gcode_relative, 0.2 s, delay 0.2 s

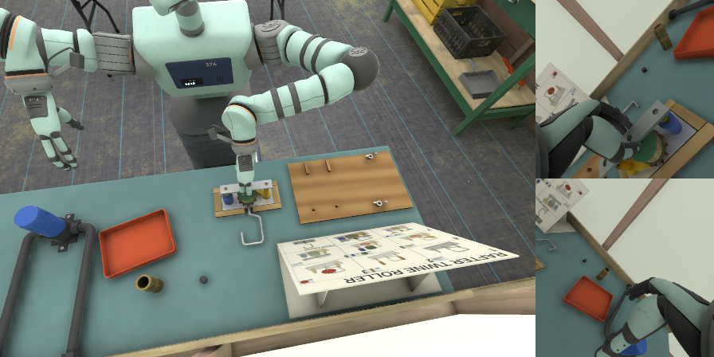R 449 -256 1096, 0 0 -100, 100 0 0, 81, tips 13 -10 103, 18 89 104, 3 90 105. L 505 86 907, 0 0 -100, -100 0 0, 20, tips 12 -23 104, 20 -55 106, 5 -55 105. Base. Camera 821 86 1545, -46 9 -88, 16 99 2

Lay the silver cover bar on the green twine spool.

T2 G91 G1 X0.2 Y-0.6 Z-7.4 A0.0 B0.0 C0.0 S4.8
